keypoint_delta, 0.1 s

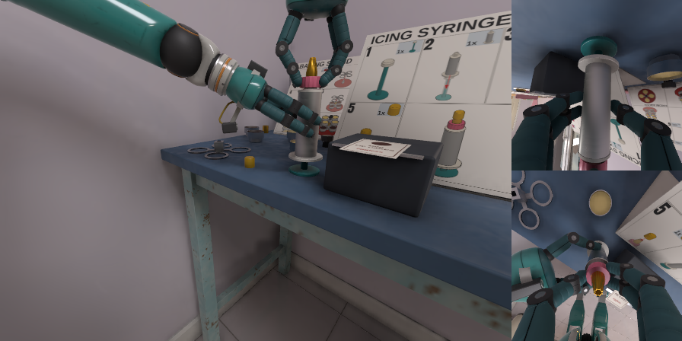R 90 -32 373, 0 100 -1, 100 0 -5, 24, tips 0 -21 145, 12 21 146, -12 20 146. L 89 43 374, 88 48 1, -2 0 100, 34, tips 0 26 145, 12 -26 146, -12 -25 146. Base. Camera 134, 0 33 94, 100 0 0

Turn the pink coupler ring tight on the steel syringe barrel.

R500500501519500513481500487t500518493i500487495m500488496 L500500499500500486499500515t500481494i500514496m500514496 B500500500
